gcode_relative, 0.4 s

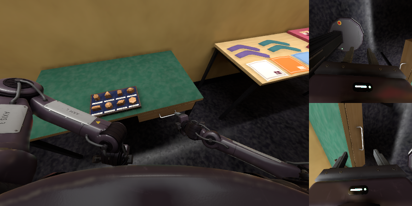R 452 -152 856, 65 18 -74, -71 -20 -67, 80. L 200 139 895, 0 0 -100, 100 -1 0, 40. Base. Head 0 54. Camera 127 -1 1509, 58 0 -82, 0 -100 0

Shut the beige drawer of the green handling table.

M2
